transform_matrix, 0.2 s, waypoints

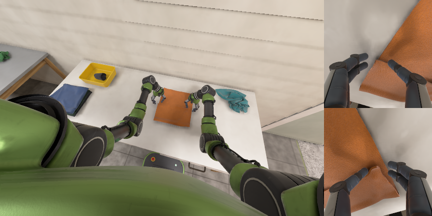R 585 -123 832, -18 0 -98, -36 -93 7, 44, tips 0 -31 146, 12 30 146, -12 30 147. L 585 160 833, -19 0 -98, 37 -93 -7, 44, tips 0 31 146, 12 -30 147, -12 -30 146. Base. Camera 99 15 1645, 47 11 -88, 22 -97 0
right matrix: 0.915 -0.359 -0.185 0.585 -0.366 -0.930 -0.003 -0.123 -0.171 0.071 -0.983 0.832; gripper: 0.044; thumb: 0.000 -0.031 0.146; index: 0.012 0.030 0.146; middle: -0.012 0.030 0.147
left matrix: 0.912 0.365 -0.185 0.585 0.371 -0.929 -0.003 0.160 -0.173 -0.067 -0.983 0.833; gripper: 0.044; thumb: 0.000 0.031 0.146; index: 0.012 -0.030 0.147; middle: -0.012 -0.030 0.146
base: 0.000 0.000 0.000

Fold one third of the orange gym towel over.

right matrix: 0.896 -0.437 -0.077 0.603 -0.439 -0.899 -0.003 -0.127 -0.068 0.037 -0.997 0.846; thumb: 0.000 -0.031 0.145
left matrix: 0.894 0.442 -0.073 0.601 0.443 -0.896 -0.004 0.164 -0.067 -0.028 -0.997 0.846; gripper: 0.045
